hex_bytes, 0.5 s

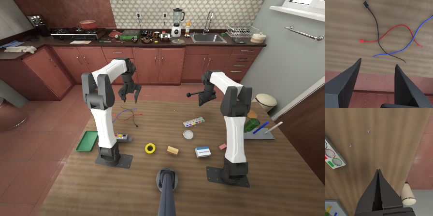R 282 598 553, 14 99 0, -20 3 98, 2. L -217 522 515, 0 100 -1, -99 0 13, 75. Camera 643, 0 75 66, 100 0 0

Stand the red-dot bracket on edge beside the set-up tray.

85E63482082ECCD844FFF800800800800800800000
